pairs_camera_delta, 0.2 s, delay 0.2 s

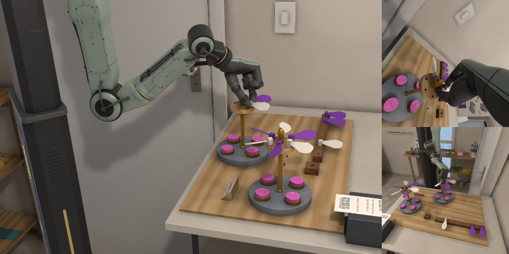R 180 -81 1496, 37 90 23, 66 -42 62, 0, tips 20 43 148, 22 69 150, 8 54 76, -14 51 67. Base. Camera 1622, -6 -90 -42

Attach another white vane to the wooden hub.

position x=+5 y=-4 z=+7 rotation rx=-1.0 ry=-14.9 rz=-6.7 thumb thumb_x=+1 thumb_y=+10 thumb_z=-3 index index_x=+1 index_y=-9 index_z=-3 middle middle_x=+0 middle_y=+0 middle_z=+1 ring ring_x=+0 ring_y=+0 ring_z=+0 | base forward=+0 left=+0 turn_left=+0.0
